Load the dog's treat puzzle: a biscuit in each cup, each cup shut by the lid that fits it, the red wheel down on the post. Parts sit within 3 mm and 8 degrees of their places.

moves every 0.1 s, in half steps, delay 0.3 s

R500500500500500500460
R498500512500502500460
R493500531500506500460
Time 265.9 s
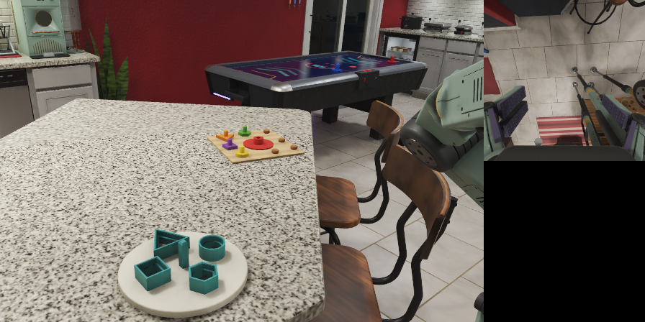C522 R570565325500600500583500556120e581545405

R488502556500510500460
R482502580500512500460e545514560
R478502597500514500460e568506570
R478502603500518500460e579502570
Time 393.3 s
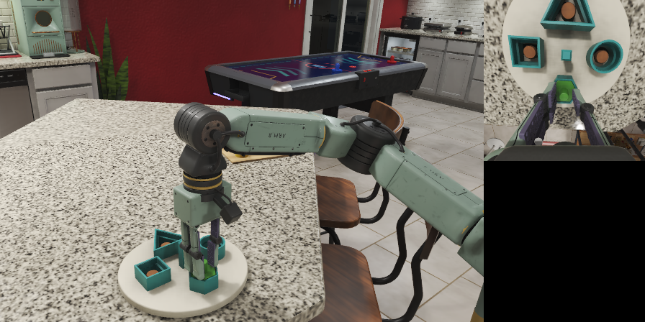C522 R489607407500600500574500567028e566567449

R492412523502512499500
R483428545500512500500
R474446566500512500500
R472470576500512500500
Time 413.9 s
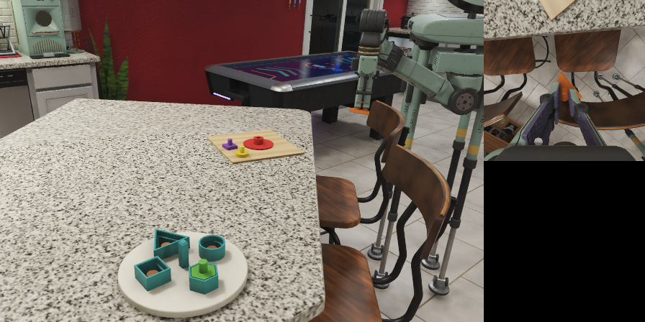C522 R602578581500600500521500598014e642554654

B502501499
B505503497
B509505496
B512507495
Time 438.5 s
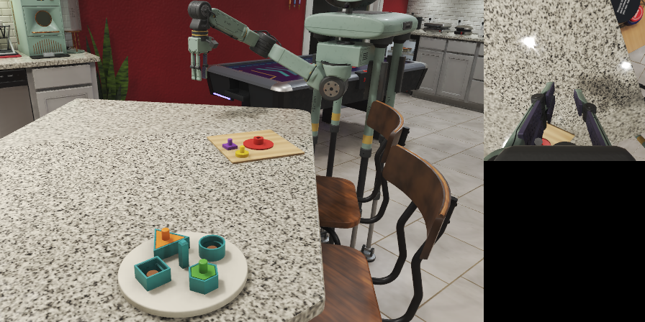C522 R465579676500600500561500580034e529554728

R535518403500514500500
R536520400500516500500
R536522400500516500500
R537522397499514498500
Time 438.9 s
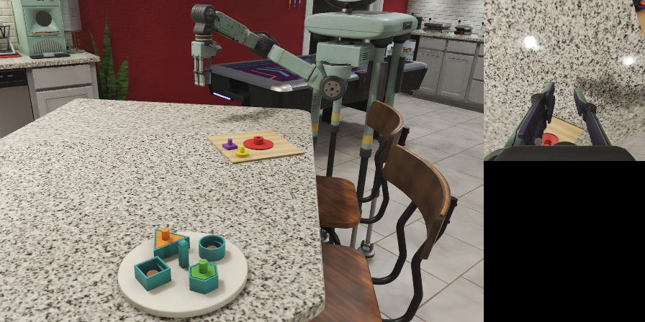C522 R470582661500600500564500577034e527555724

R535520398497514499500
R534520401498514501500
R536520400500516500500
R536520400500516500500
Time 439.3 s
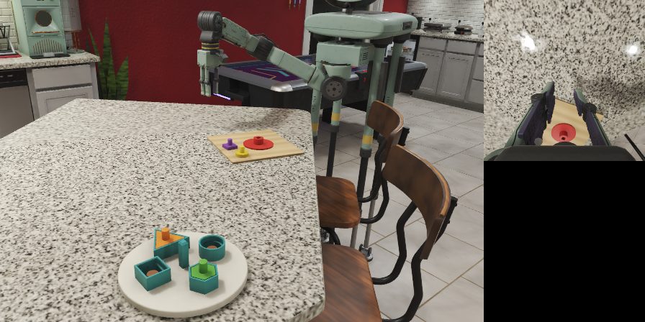C522 R479587636500600500574500568034e525556708

R536520400498514501500
R534522401498514501500
R536522400498514501500
R537526402500514500500
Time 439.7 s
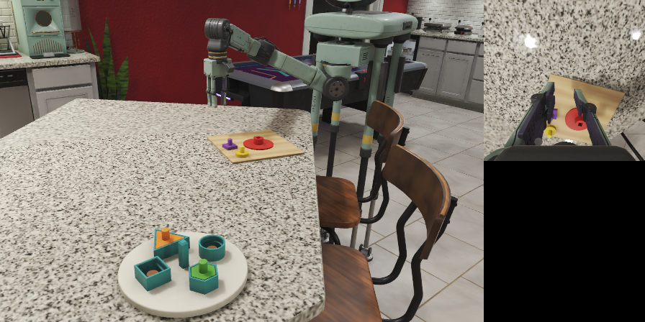C522 R486591617500600500580499560034e525557695

R532534408501514502500
R527544421499514503500
R516544448
R508538476
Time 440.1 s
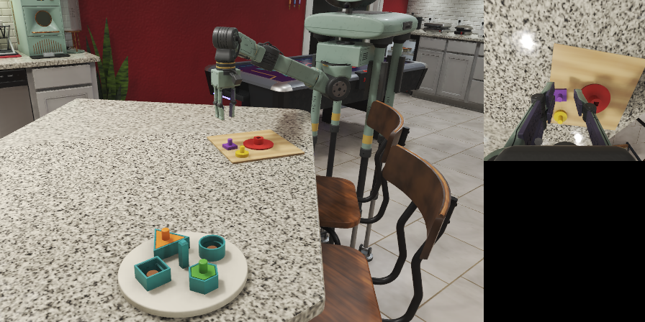C522 R493596596501600501586499551034e529560677

R502524493
hold
hold
R500498500
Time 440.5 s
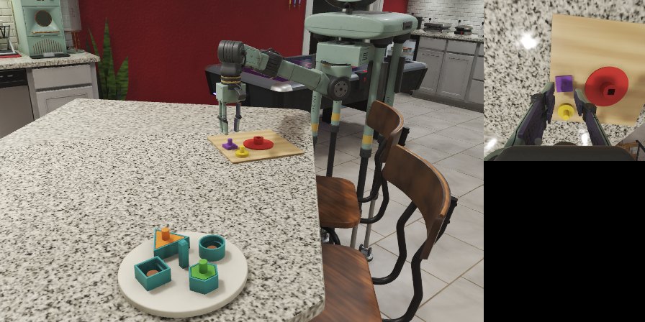C522 R497605586500600500588500547034e531564667

hold
hold
R500510500
R500520500
R500530500
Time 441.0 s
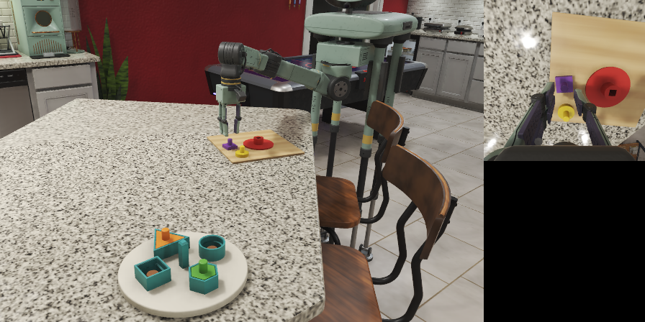C522 R497605586500600500588500547034e531565667

R500532500
R500530500
R500522500
R500510500
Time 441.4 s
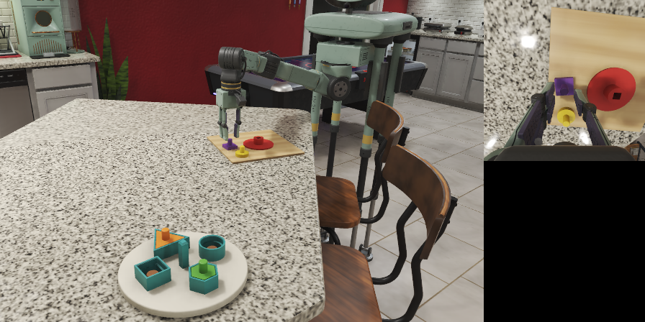C522 R497610586500600500588500547034e530566668

R500504500
hold
R500500500500500500474
hold
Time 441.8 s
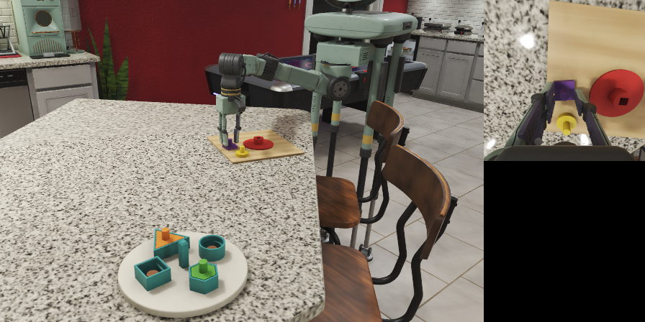C522 R497614586500600500588500547034e528569669

hold
hold
hold
hold
hold
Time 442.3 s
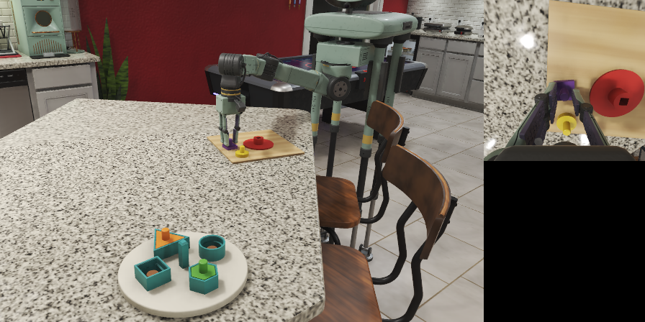C522 R497614586500600500588500547018e528569669

hold
R500500500500500500504
hold
hold
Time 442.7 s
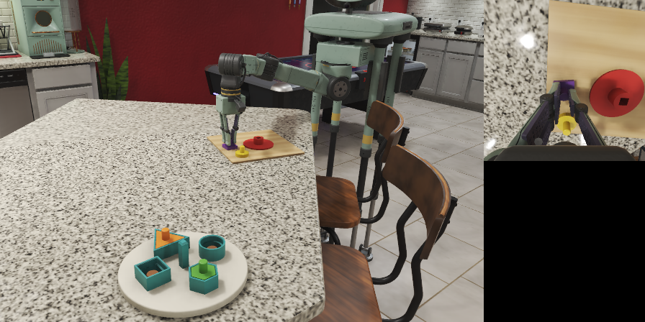C522 R497614586500600500588500547014e528569669

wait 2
R500480500
R500456500
R500428500500498500500
R500410500502494499500
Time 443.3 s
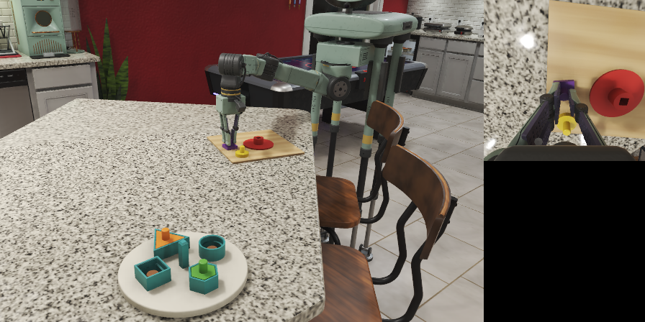C522 R497614586500600500588500547014e529568669

R498398505502492499500
R494400517500492500500
R485412543500492500500
R475430568500492500500
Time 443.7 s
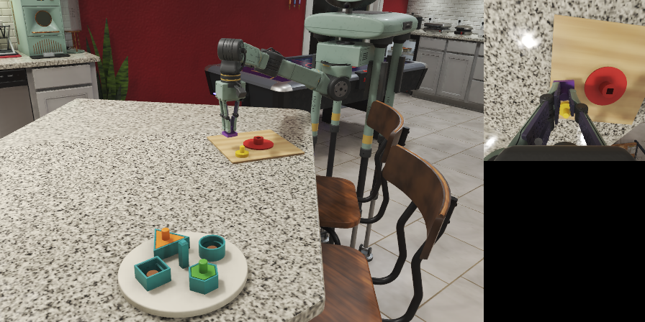C522 R496597586500600500587499549014e535560663

R468460588500492500500
R466482599500490500500
R465494602502490499500
R465500602502492499500
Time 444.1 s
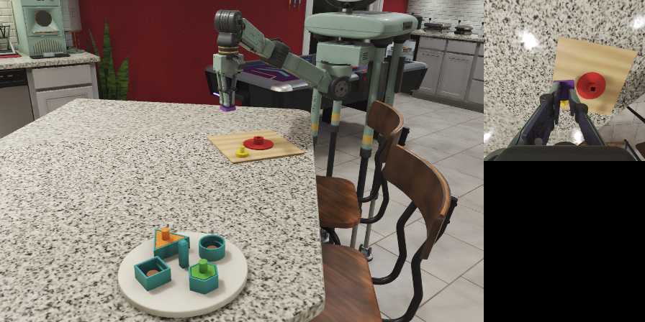C522 R494581594500600500584500554014e536554666

R463502603501492497500
R463502603499492498500
R463502603500492500500
R466500599502492499500
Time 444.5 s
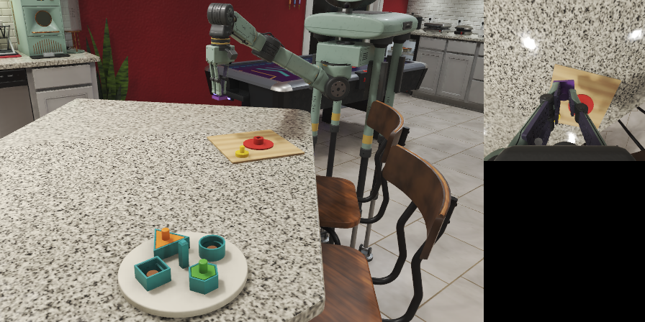C522 R485578619499600500580501560014e528552692

R465500602502492499500
R464500600500492500500
R464500600500492500500
R465500602502492499500
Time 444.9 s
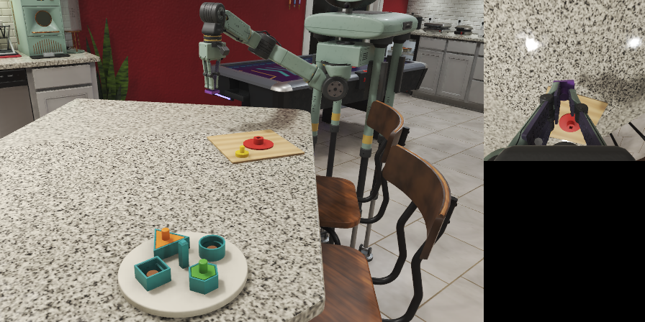C522 R477579641500600500576500565014e527552710

R465500597502492499500
R467500590500492500500
R476500570
R483500550
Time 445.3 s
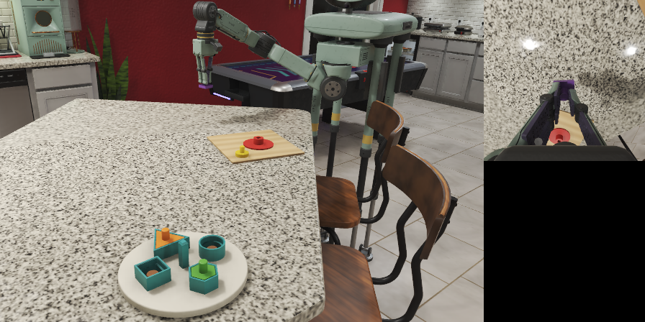C522 R470579660500600500572500569014e527553721

R492500523
R498500505502500499500
R500500500
hold
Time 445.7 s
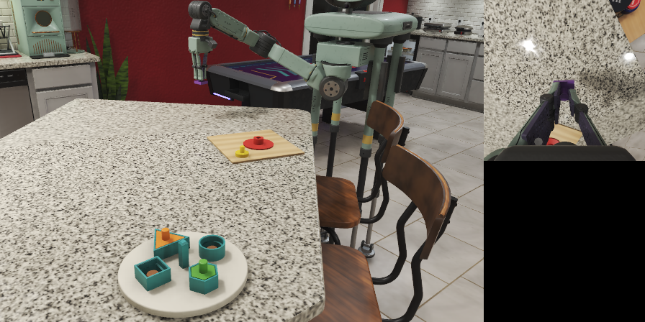C522 R464579677500600499570500572014e529554729

hold
B499502500
B498505501
B498509503
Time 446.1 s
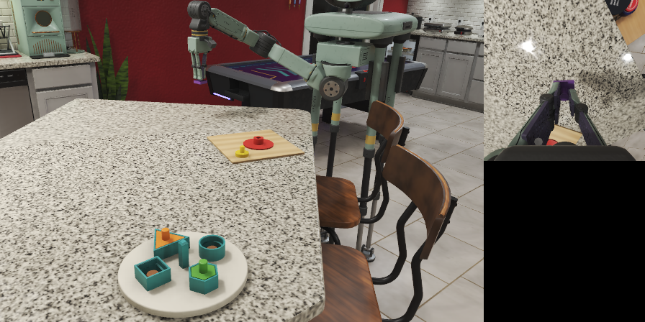C522 R464579677500600500570500572014e529554728

B497513504
B495516504
B494519504
B493523505
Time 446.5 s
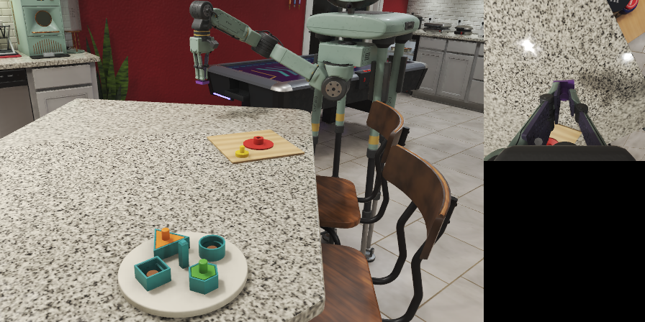C522 R467579675500600500569500572014e531554727

B492526507
B491529508
B491531508
B490534508
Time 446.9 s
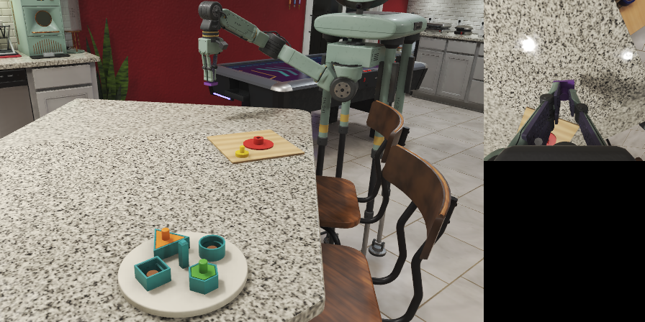C522 R477579669501600500568500573014e539554723

B489536509
B488538510
B488539510
B487542510
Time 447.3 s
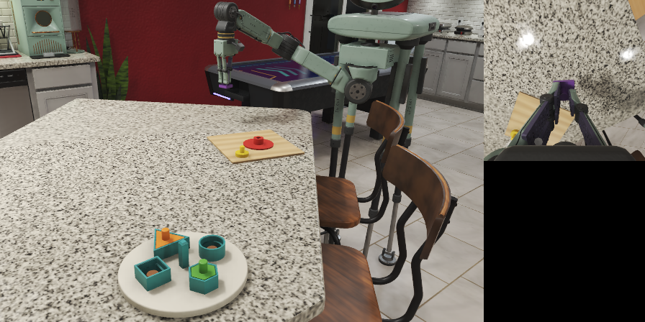C522 R493579660501600500567500575014e553554715

B487543511
B487544511
B486544512
B486545512
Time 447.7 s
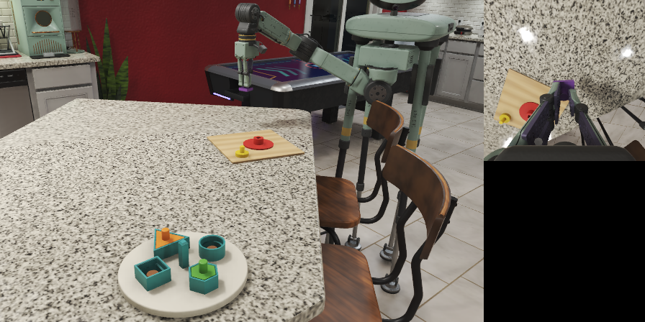C522 R516579647500600500564500577014e576554704

B486545512
B487545511
B486544511
B487542510
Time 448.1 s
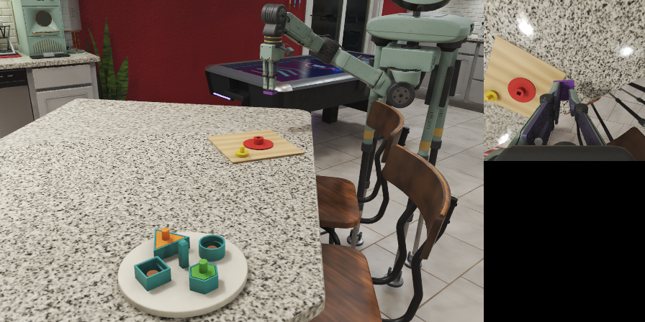C522 R539578636500600500561500579014e596554695

B487542511
B488541511
B488540510
B489537509
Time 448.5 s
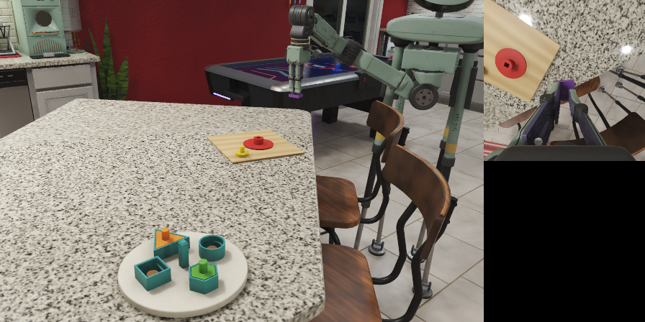C522 R558579627500600500559500581014e612554688

B489535509
B490532508
B491530507
B492527507
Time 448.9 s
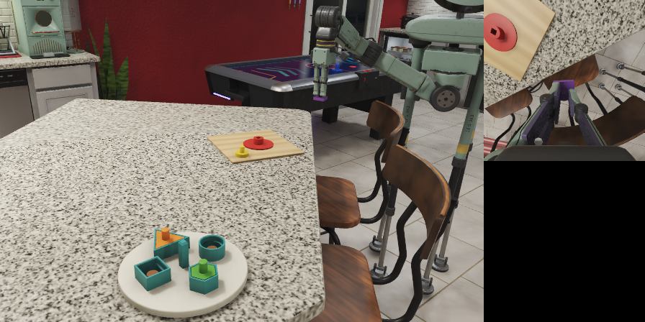C522 R579578619500600500556500583014e631554681

B493524506
B494520505
B495517504
B496514504
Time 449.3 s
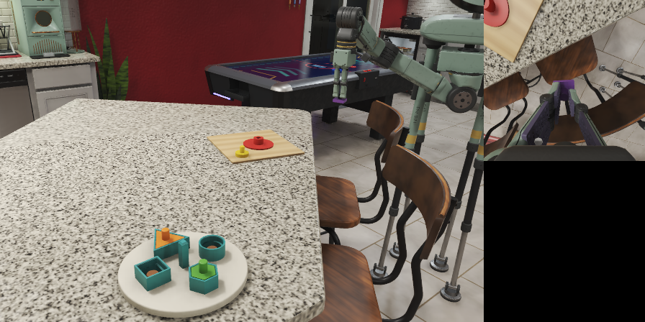C522 R594579613500600500554500584014e645554676

B497510503
B498506502
hold
hold
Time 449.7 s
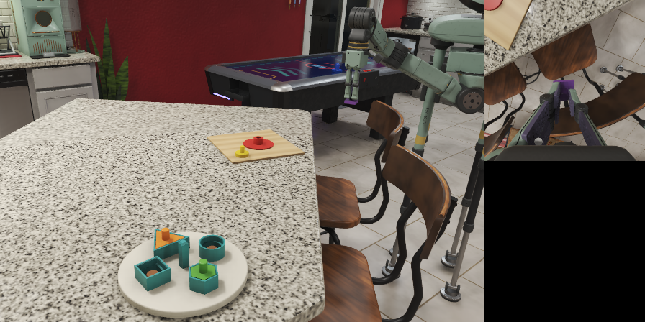C522 R603578609500600500553500585014e655554673

hold
B501501500
B503503499
B507504498
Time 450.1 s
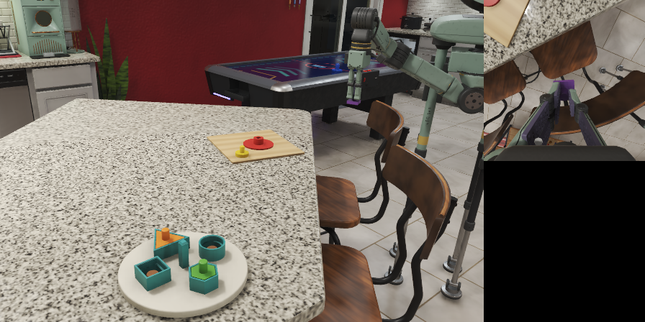C522 R603579609500600500553500585014e655554673

B510506497
B514508496
B517510494
B520511493
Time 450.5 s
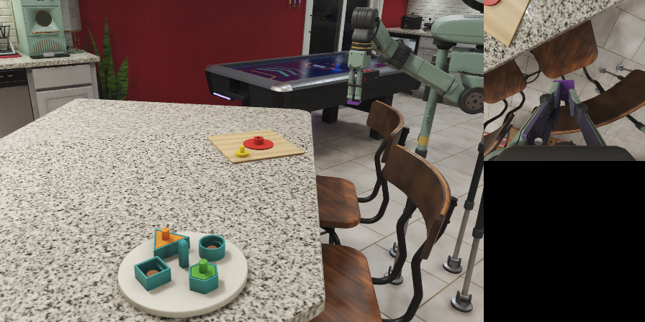C522 R603579607500600500554500584014e656554670

B522512493
B525514492
B528516491
B531518490
